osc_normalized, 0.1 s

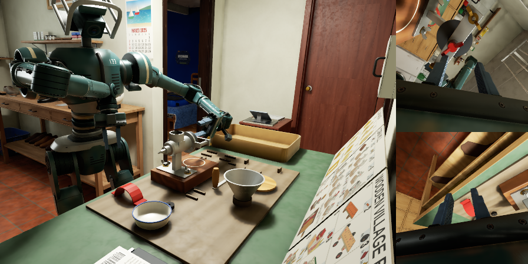R 259 -27 126, 34 -12 -93, 33 94 0, 33. L 432 248 179, 16 -99 0, 40 7 92, 50. Base. Camera 1147 -465 450, -68 68 -27, 70 71 3

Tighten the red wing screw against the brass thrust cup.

[0.000, 0.000, 0.000, 0.000, 0.000, 0.000, 0.40, 0.048, 0.010, -0.032, -0.007, 0.018, 0.002, 0.08, 0.000, 0.000, 0.000]
